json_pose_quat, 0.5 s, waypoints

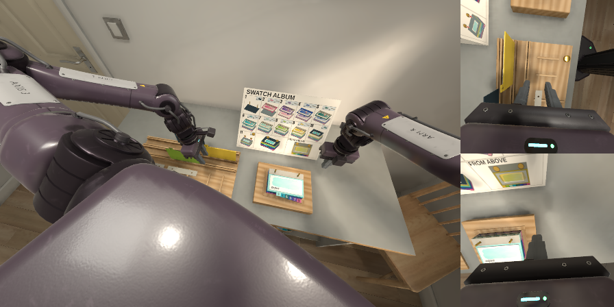R 595 -58 153, 1 0 -100, 45 -89 0, 0. L 309 345 166, 10 -23 -97, -89 -45 1, 31. Base. Head 39 58. Camera 109 46 752, 41 33 -85, 62 -78 0
{"right": {"position": [0.595, -0.058, 0.153], "rotation": [0.002, 0.973, 0.231, 0.003], "gripper": 0.000}, "left": {"position": [0.309, 0.345, 0.166], "rotation": [0.073, 0.845, -0.519, 0.106], "gripper": 0.031}, "base": [0.000, 0.000, 0.000], "head": [0.674, 1.014]}

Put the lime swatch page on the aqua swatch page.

{"right": {"position": [0.595, -0.058, 0.154]}, "left": {"position": [0.239, 0.457, 0.170], "rotation": [0.074, 0.845, -0.519, 0.106]}}
